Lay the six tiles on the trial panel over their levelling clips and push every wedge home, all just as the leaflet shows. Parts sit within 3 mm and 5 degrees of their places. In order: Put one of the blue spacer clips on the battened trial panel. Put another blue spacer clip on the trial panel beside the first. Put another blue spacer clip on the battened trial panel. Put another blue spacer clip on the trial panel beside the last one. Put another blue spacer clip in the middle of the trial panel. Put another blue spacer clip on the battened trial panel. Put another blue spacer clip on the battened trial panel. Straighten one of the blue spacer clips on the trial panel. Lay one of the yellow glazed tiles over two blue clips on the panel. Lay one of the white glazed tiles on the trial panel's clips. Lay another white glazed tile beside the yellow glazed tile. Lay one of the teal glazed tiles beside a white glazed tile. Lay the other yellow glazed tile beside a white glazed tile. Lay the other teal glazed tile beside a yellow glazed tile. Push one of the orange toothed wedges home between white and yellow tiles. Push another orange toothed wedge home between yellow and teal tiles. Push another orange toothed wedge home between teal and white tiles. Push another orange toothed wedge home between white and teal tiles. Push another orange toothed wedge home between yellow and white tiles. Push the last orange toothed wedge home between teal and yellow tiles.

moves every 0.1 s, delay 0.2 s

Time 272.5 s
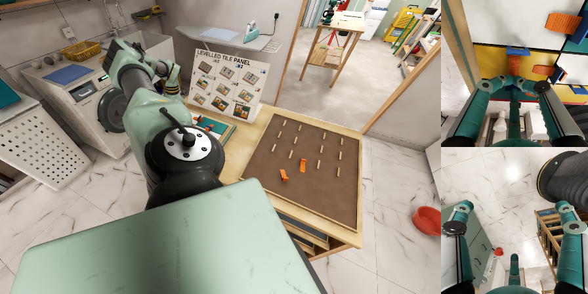C550 R617593145500600500467500594142t500418647i571541647m429541647e563533101 L445643414494599485599508513010t500504646i507494647m478487645e441550362 E571550

hold
Li497503498
hold
Lt500502500i499501500m500500501
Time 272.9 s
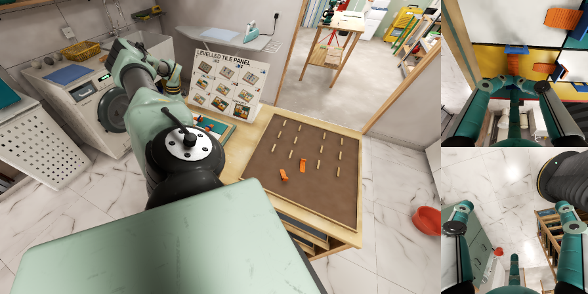C550 R617593145500600500467500594142t500418647i571541647m429541647e563533101 L445643414492598484599510509010t500504646i507494647m478487645e442550363 E571550

Li498502500m502501501
hold
Lm503502501
Lt500499500m503502501
Lm504502500
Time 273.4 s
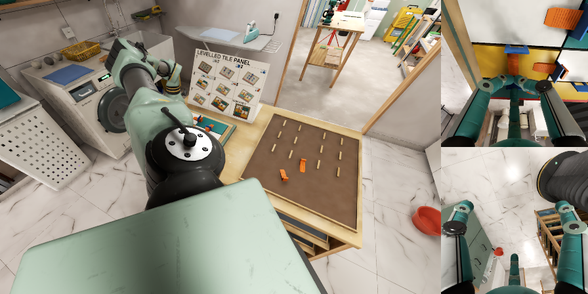C550 R617593145500600500467500594142t500418647i571541647m429541647e563533101 L445643414492598484599510509011t500507646i507495647m479488646e442550363 E571550

Lm505503500
Lm505503500
L501498498503505500500t500501500m505503500
L502497498505509500500i497502500m505503500e486497492
